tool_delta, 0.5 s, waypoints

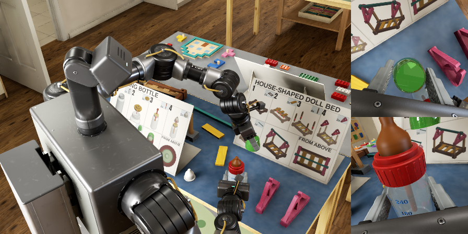R 162 1125 1071, 22 19 96, 98 0 -22, 59. L 235 1026 1144, 41 91 4, 10 0 -99, 55. Base. Camera 1197, -4 61 79, 100 6 0

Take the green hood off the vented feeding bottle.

R500500501500500500486 L486469611498500505489 B500500500
